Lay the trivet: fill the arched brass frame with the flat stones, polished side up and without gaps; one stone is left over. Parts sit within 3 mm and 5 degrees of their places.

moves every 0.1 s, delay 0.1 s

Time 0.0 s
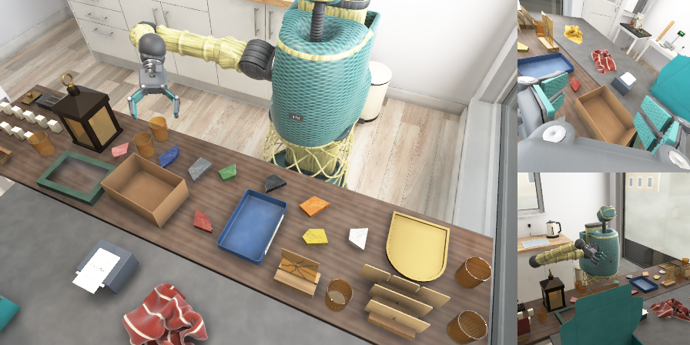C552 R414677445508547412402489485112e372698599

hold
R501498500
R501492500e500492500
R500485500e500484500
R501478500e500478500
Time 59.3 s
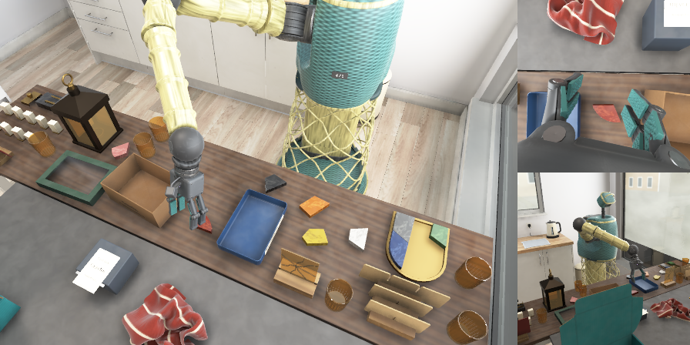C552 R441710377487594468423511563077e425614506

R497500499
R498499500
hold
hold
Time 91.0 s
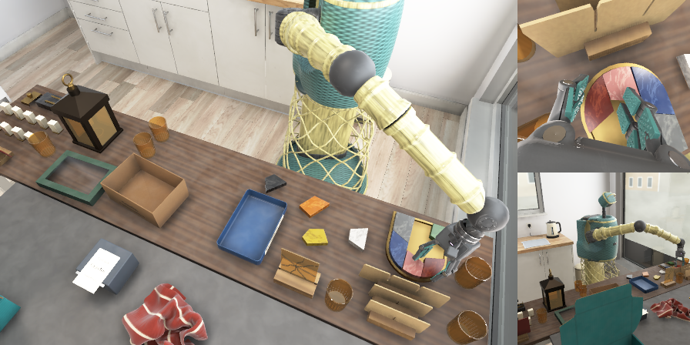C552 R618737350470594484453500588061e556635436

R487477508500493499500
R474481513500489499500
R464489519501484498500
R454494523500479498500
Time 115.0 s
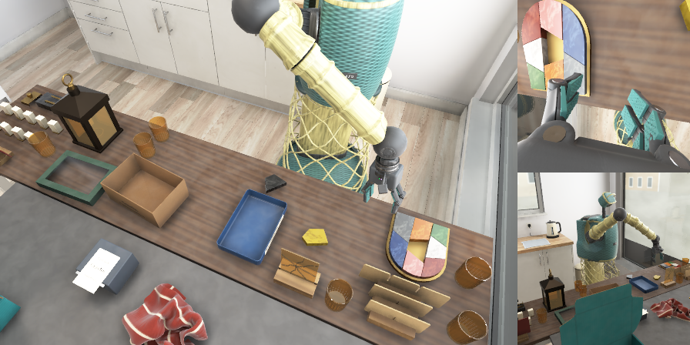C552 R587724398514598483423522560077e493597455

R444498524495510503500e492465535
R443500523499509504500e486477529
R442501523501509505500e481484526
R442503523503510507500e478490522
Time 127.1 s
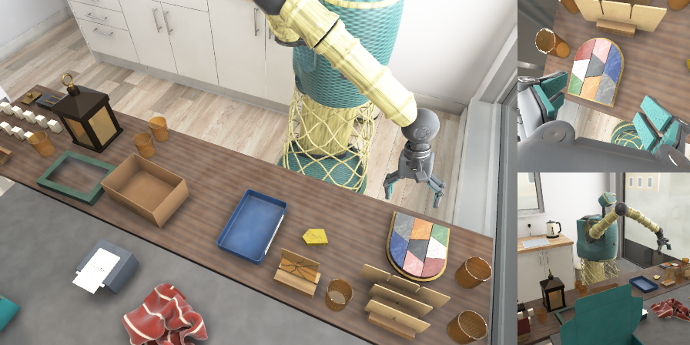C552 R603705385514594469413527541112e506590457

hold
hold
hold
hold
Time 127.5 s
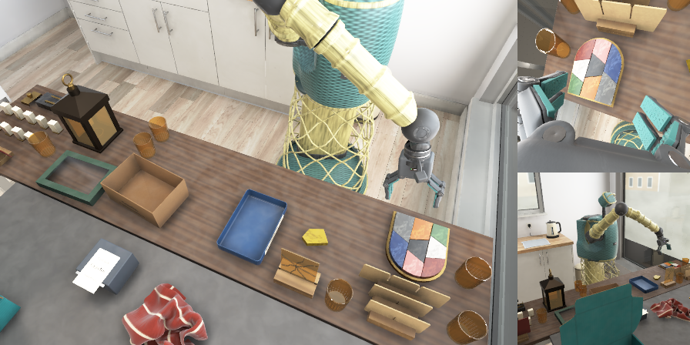C552 R603705385514594469413527541112e506590457

done
